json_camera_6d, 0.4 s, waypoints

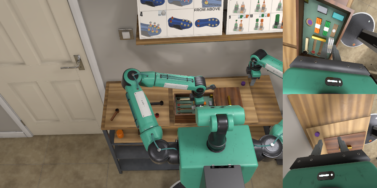R 686 -87 1838, 9 59 80, -3 80 -60, 53. L 331 70 1763, 8 59 80, 12 79 -60, 17. Base. Camera 1637, -9 -59 -80
{"right": {"position": [0.686, -0.087, 1.838], "rotation": [0.996, -0.031, -0.086, -0.027, 0.803, -0.595], "gripper": 0.053}, "left": {"position": [0.331, 0.070, 1.763], "rotation": [0.989, -0.146, 0.010, 0.123, 0.794, -0.596], "gripper": 0.017}, "base": [0.000, 0.000, 0.000]}

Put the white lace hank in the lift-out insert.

{"right": {"position": [0.686, -0.087, 1.838], "rotation": [0.996, -0.031, -0.087, -0.027, 0.803, -0.595], "gripper": 0.053}, "left": {"position": [0.371, 0.076, 1.761], "rotation": [0.996, -0.035, -0.081, -0.019, 0.808, -0.589], "gripper": 0.008}, "base": [0.000, 0.000, 0.000]}
